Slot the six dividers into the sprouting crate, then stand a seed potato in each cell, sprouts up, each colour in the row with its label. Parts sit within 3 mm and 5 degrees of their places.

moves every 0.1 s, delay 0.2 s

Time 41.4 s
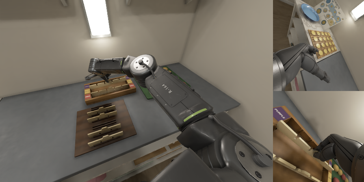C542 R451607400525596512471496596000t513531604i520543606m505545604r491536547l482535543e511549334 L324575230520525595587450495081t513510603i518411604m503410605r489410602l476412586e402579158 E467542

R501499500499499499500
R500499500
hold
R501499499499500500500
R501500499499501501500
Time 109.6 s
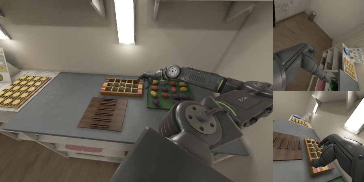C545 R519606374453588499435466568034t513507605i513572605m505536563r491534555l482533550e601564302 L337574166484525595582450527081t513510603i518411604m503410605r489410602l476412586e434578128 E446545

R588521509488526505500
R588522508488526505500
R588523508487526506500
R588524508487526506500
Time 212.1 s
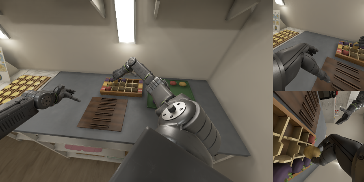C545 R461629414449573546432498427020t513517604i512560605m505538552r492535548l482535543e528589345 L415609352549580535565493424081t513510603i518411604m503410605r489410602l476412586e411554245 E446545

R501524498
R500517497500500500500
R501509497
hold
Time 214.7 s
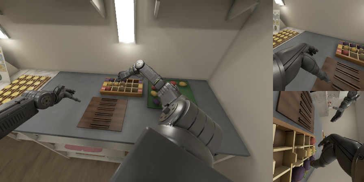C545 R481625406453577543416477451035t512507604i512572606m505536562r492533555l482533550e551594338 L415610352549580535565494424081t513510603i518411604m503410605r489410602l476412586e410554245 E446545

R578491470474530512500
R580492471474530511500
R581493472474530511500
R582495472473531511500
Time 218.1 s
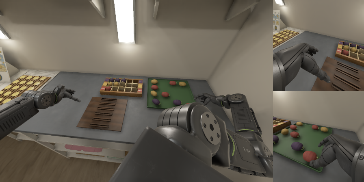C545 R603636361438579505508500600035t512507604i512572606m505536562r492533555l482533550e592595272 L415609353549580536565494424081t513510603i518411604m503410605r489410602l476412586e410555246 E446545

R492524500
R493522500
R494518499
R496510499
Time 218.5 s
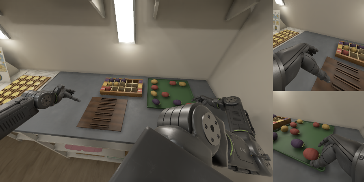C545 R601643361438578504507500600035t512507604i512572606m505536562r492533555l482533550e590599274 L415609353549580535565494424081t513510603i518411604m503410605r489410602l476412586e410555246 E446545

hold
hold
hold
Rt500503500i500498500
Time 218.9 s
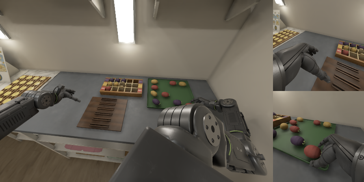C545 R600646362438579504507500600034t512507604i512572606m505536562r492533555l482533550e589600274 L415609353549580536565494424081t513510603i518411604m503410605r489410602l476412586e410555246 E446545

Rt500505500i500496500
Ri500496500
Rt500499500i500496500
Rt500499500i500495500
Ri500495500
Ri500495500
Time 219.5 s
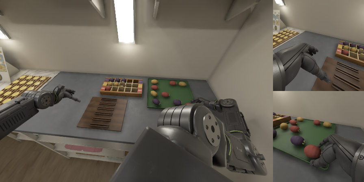C545 R600646362438579504507500600031t513508604i512566606m505536562r492533555l482533550e589600274 L415609353549580536565494424081t513510603i518411604m503410605r489410602l476412586e410555246 E446545

Ri500494500
Ri500494500
Ri500494500
Ri500493500
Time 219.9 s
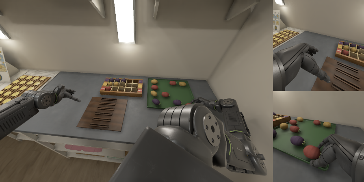C545 R600646362438579504507500600028t513508604i512561606m505536562r492533555l482533550e589600274 L415609353549580535565494424081t513510603i518411604m503410605r489410602l476412586e410555246 E446545

Ri500493500
Ri501493500
Rt500506500i501495498
Rt501514499i502491496m500500498r500501498l500500499
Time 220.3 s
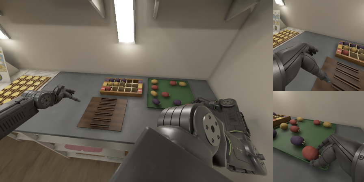C545 R600646362438579504507500600026t512507604i513554606m505536562r492533555l482533550e589600274 L415609353549580536565494424081t513510603i518411604m503410605r489410602l476412586e410555246 E446545

Rt501518498i502488495m500500497r500500497l500500498
Rt501517498l501500498
Rt501517498i501487496m500500497r500500498l501501498
Rt502517498i502487496r500500498l501501498
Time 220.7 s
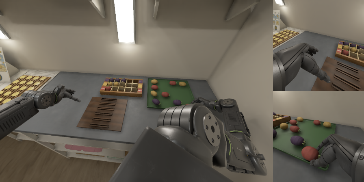C545 R600646362438579504507500600023t512509604i513552605m505536560r492534553l482533548e589600274 L415609353549580536565494424081t513510603i518411604m503410605r489410602l476412586e410555246 E446545

Rt501518498m500500497r500500498l500500498
R501498499i502486496r500500498l500500498
R501491499t502519497i502486495m500500497r500500498l500500498
R499480499501499499500r500500498
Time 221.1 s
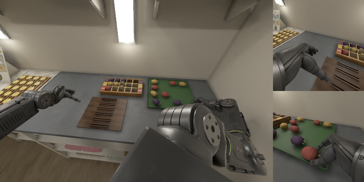C545 R600646362438579504507500600023t512509605i513552605m505536557r492534551l483533546e589600274 L415609353549580536565494424081t513510603i518411604m503410605r489410602l476412586e410555246 E446545

R493464501503497499500t502519497i502485494m500500498r500501498l500501499
R484453503507494498500i503484494m500501498l500501499
R463456508515486495500t502519497i503483493
R442467513522478493500t502520497i503482493m500501499r499501499l500501499
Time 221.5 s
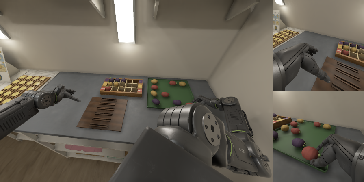C545 R598636362440579505505497600022t512510604i513552605m505537553r492534548l482534544e591597271 L415609353549580535565494424081t513510603i518411604m503410605r489410602l476412586e410555246 E446545

R427477517528472491500
R421482519531469490500e482523512
R419484519532468490500r500501500
R419485519532468490500
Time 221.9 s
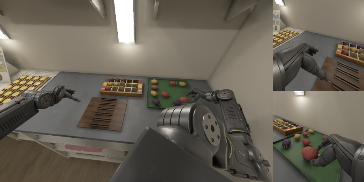C545 R580628367445583510480475595022t512510604i513552605m505538553r491535547l482535543e587603272 L415609353549580536565494424081t513510603i518411604m503410605r489410602l476412586e410555246 E446545

R419486519532468490500
R418487519532469490500
R418488519532468490500
R418489519532468490500
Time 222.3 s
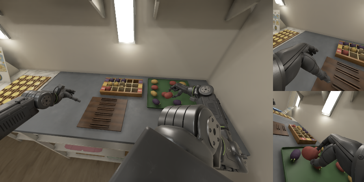C545 R550623376451584523440448561022t512510604i513552605m505538553r492536547l482535543e580610280 L415609353549580536565494424081t513510603i518411604m503410605r489410602l476412586e410555246 E446545

R419491520532468490500
R419492520532469490500
R419493520533468490500
R419495519533468489500e472494557
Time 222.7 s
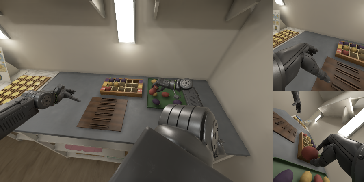C545 R526620382450580534421442520022t512510604i513552605m505538553r492536547l482535543e572613296 L415610353549580535565494424081t513510603i518411604m503410605r489410602l476412586e411555246 E446545

R419496520533468489500t503521497
R419497520533469489500e470481561
R420497520533469489500e466475562
R421499520532469489500e457473559
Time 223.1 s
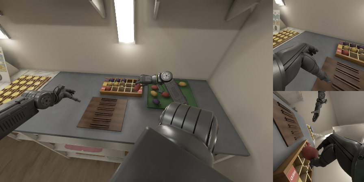C545 R498619390446572543416455469022t513510605i513552605m505538553r492536547l482535543e563611315 L415610353549580536565494424081t513510603i518411604m503410605r489410602l476412586e411555246 E446545

R424502519531469489500e450470556
R430507518529472490500e445472547
R450516513522480493500e454481530
R471522508514488496500
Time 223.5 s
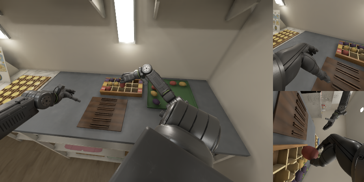C545 R471620397438563546431484429022t514510605i513552605m505538553r491536547l482535543e547602334 L415610352549580536565494424081t513510603i518411604m503410605r489410602l476412586e411554246 E446545

R488519502507494498500
hold
hold
hold
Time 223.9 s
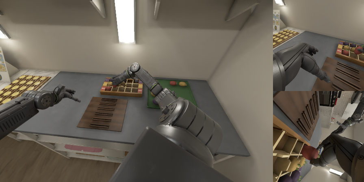C545 R460626400434559546442499418022t514510605i513552605m505538553r491536547l482535543e540600337 L415610352549580536565493424081t513510603i518411604m503410605r489410602l476412586e411554245 E446545

hold
hold
hold
Rt500520496
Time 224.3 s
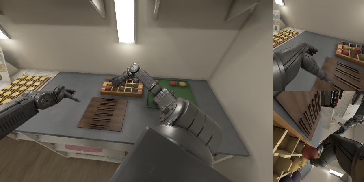C545 R460627400434559547442500418022t514510605i513552605m505538553r491536547l482535543e539600337 L415610352549580535565493424081t513510603i518411604m503410605r489410602l476412586e411554245 E446545

hold
hold
R498507495505500498500
R497516492509500497500
R497525492508500497500
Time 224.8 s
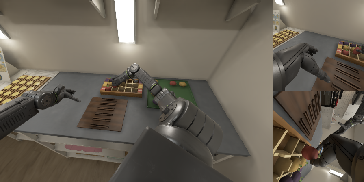C545 R460627400434559547442501418022t513510604i513552605m505538553r491536547l482535543e539600337 L415610352549580535565493424081t513510603i518411604m503410605r489410602l476412586e411554245 E446545

R498527494505500498500
R500523497
R500517498
hold
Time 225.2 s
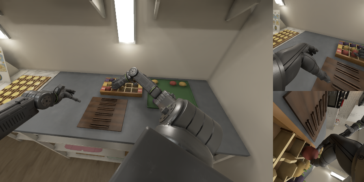C545 R459636399436557551443509419022t513510604i513552605m505538553r491536547l482535543e539603334 L415610352549580536565494424081t513510603i518411604m503410605r489410602l476412586e411554246 E446545

hold
hold
hold
hold
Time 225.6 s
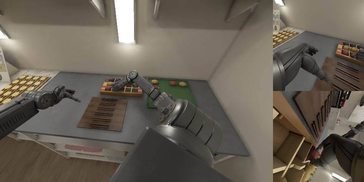C545 R459638399436557551443509419022t513510604i513552605m505538553r491536547l482535543e538604334 L415610352549580535565494424081t513510603i518411604m503410605r489410602l476412586e411554246 E446545

Rt501516498i502487496
Rt501505500i501496499
Rt500499500i500501500
Rt500499500
Rt500498500i500501500
Rt500498500i500502500
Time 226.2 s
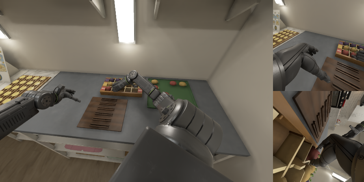C545 R459638399436557551443509419025t513508604i513554605m505538553r491536547l482535543e538604334 L415610352549580535565493424081t513510603i518411604m503410605r489410602l476412586e411554246 E446545

Rt500495500i500507500m500500501r500499501l500499501
Rt500492500i500516500m500499505r500499504l500500502
Rt500496500m500498506r500499503l500499503
Rt500501500m500499506r500499506l501498505
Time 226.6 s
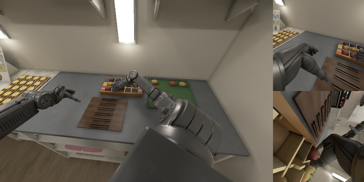C545 R459638399436557551443509419033t513503605i513562606m505537554r492535549l482535544e538604334 L415610352549580535565493424081t513510603i518411604m503410605r489410602l476412586e411555246 E446545

R501497499t500504500m500500505r500499504
R501486499t500505500r500499504l500500502
R504473499499502501500i500501500r500500502l500500502
R521464501496512503500m500500501
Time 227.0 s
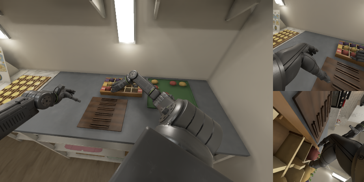C545 R459637399436557551443509419036t513505605i513571606m505536561r492534554l482533548e539604334 L415610352549580535565493424081t513510603i518411604m503410605r489410602l476412586e411555246 E446545

R542462503491523505500
R563470506487533506500
R575479508484540508500
R581487510483544509500
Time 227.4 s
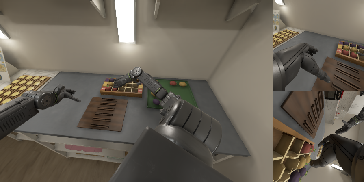C545 R474625401449560561422498437034t513507605i513571606m505536562r492534555l482533550e553603331 L415610352549579535565493424081t513510603i518411604m503410605r489410602l476412586e411554246 E446545

R582490512483546509500
R583491512482546509500
R584492513482546509500
R585494513483546509500e523503470
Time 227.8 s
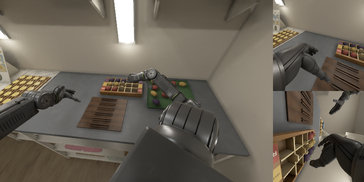C545 R502623405476570567403480487034t513507605i513571606m505536562r492534556l482533550e570603318 L415610352549579535565493424081t513510603i518411604m503410605r489410602l476412586e411555246 E446545

R585495514483547508500e514506475
R585497514483547508500
R586498515482547508500
R586500515482547508500
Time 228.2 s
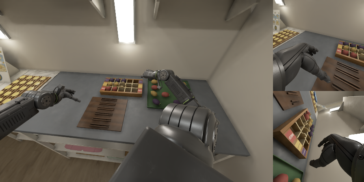C545 R527621409499581559410473535034t513507605i513572606m505536562r492534556l482533550e576604309 L415609353549580535565493424081t513510603i518411604m503410605r489410602l476412586e410555246 E446545

R587501515482547508500
R587503515482548508500
R588504515482548508500
R588505515482548508500
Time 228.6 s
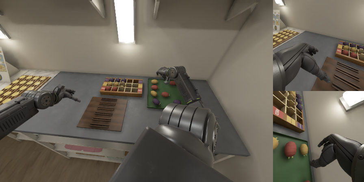C545 R561622415517593532451480585034t513507605i513572606m505536562r492534556l482533550e576604310 L415609353549580536565494424081t513510603i518411604m503410605r489410602l476412586e410555246 E446545

R587506514482547508500
R585509514482545507500
R579514512483542506500
R559522507488531504500
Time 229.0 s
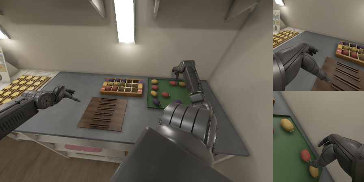C545 R586625419516599506496495600034t513507605i513572606m505536562r492534556l482533550e575597320 L415609353549580536565494424081t513510603i518411604m503410605r489410602l476412586e410555246 E446545

R536527502493519502500
R517522498497509500500
R507512497499504499500
hold
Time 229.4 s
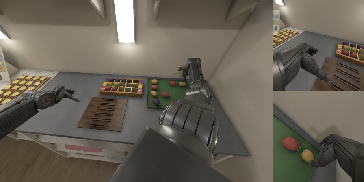C545 R601633421511599491524507597034t513507605i513572606m505536562r492534556l482533550e572588330 L415610352549580535565494424081t513510603i518411604m503410605r489410602l476412586e410555245 E446545

hold
R500500498
hold
hold
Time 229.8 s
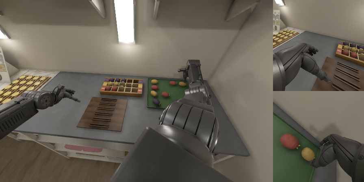C545 R602634420512599490525507597034t513507605i513572606m505536562r492534556l482533550e572588330 L415609352549580536565494424081t513510603i518411604m503410605r489410602l476412586e410555245 E446545

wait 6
R500510497
R500523497500499500500
R501530496
R501529497
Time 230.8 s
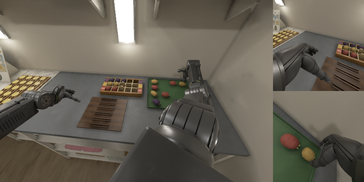C545 R602636420512599490525507597034t513507605i513572606m505536562r492534556l482533550e571589330 L415609352549580536565494424081t513510603i518411604m503410605r489410602l476412586e410555246 E446545

R501519497
hold
R500502497
hold
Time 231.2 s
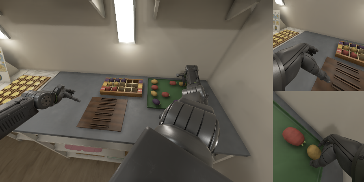C545 R602645420512599490524507597034t513507605i513572606m505536562r492534556l482533550e569589331 L415610352549580535565493424081t513510603i518411604m503410605r489410602l476412586e410555245 E446545

hold
hold
Rt500504500i500496500
hold
Rt500504500i500496500
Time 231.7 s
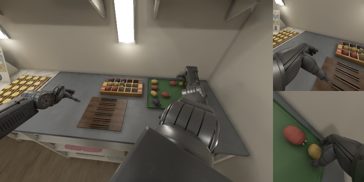C545 R602645420512599490524507597033t513508605i513571606m505536562r492534556l482533550e569589331 L415609352549580535565494424081t513510603i518411604m503410605r489410602l476412586e410555245 E446545

Rt500504500i500495500
Rt500504500i500495500
Rt500504500i500495500
Rt500504500i500499500
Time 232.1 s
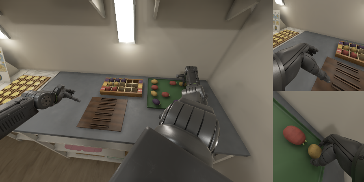C545 R602645420512599490524507597025t513513605i513565606m505536562r492534556l482533550e569589331 L415609352549580535565494424081t513510603i518411604m503410605r489410602l476412586e410555245 E446545

Rt500506499i501493499
Rt500513498i501485497m500500498r500500497l500500498
Rt501519496i502479495m500500497l501500498
R500494498i502481495
R500485498t502521495i503480495m500500497r500500498l501500498
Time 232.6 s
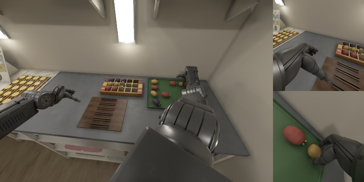C545 R602645420512599490524507597022t513514605i513563605m505536561r492534554l482533549e569589331 L415609352549580535565493424081t513510603i518411604m503410605r489410602l476412586e410555245 E446545

R494474495500499500500r500500498
R484463490500496500500t501521495m500500497r500500498l500500498
R467462480500493500500
R450471470500489500500m500500497r500500498l500500498
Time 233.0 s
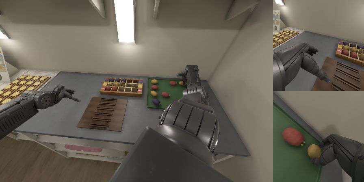C545 R601640419512599490523507597022t513515604i513562605m505536558r492534551l483533547e572591328 L415609352549580535565493424081t513510603i518411604m503410605r489410602l476412586e410555245 E446545

R436482462500486500500e513526461
R429489459500485501500e521512462
R427492458499484501500t502520495m500501498r500501498l500501499e530494466
R426495457499484501500e534479475
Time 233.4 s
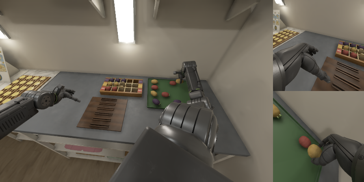C545 R584631411514599493511506599022t513515604i513562605m505536555r492534549l482533545e577599315 L415609352549580535565493424081t513510603i518411604m503410605r489410602l476412586e410555245 E446545

R425498456498484502500e533469485
R425501455498483502500e524472493
R425503456498483502500e512484499
R425504456498483502500e502495503
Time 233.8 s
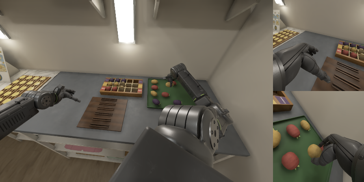C545 R556629396516599496491506599022t513515604i513562605m505537553r492534548l482534544e587592308 L415610353549580535565493424081t513510603i518411604m503410605r489410602l476412586e410555246 E446545

R425505457499484501500e497497510
R425507457499484501500e496489519
R426508458499484501500e491488526
R426510458499484501500e487484535
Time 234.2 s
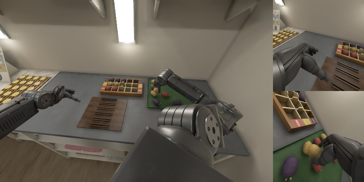C545 R534631384516599498474506596022t513515604i513562605m505537553r492534548l482534544e588589310 L415609353549580535565493424081t513510603i518411604m503410605r489410602l476412586e410555246 E446545

R433516461499485501500e482482539
R445526467499488501500t503521495r499501499l500501499e480488535
R462532477499491501500e481497524
R479531486e487505512
